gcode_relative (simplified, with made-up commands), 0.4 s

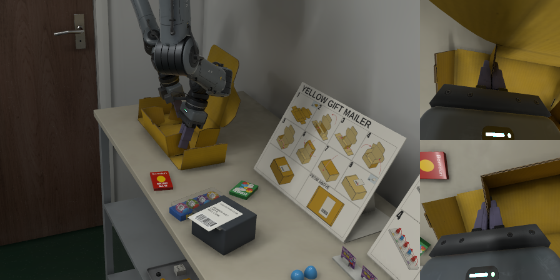R 143 -75 45, -31 0 -95, -1 100 0, 8. L 222 158 43, 29 0 -96, 1 -100 0, 6. Base. Camera -462 -1616 863, 37 82 -44, 92 -40 4

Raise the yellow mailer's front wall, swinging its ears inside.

T1 G91 G1 X7.2 Y-0.2 Z-7.6 A0.0 B0.0 C0.0 S0.3
T2 G91 G1 X-8.4 Y0.0 Z-6.9 A0.1 B-13.2 C-0.3 S0.0
